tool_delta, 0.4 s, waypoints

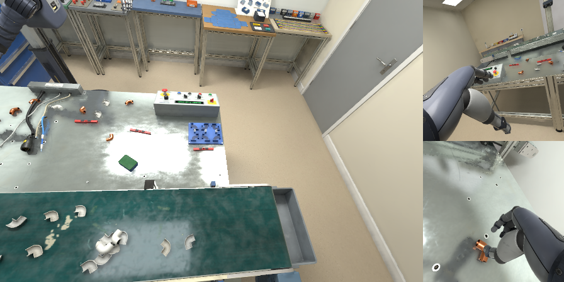R -1232 936 685, 0 100 1, -78 0 -62, 19, tips 15 23 124, 15 70 125, 7 44 74, -10 40 66, -21 39 60. L -617 683 1655, -2 82 -58, -47 50 72, 96, tips 15 12 123, 21 -106 124, 4 -106 125, -13 -107 122, -28 -104 102. Base. Camera 1011, 11 83 55, 99 -13 0

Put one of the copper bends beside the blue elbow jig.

R494496536500500500499t500501500i500499500m500500500l500500500 L500500500i500500500m500500500 B500500500
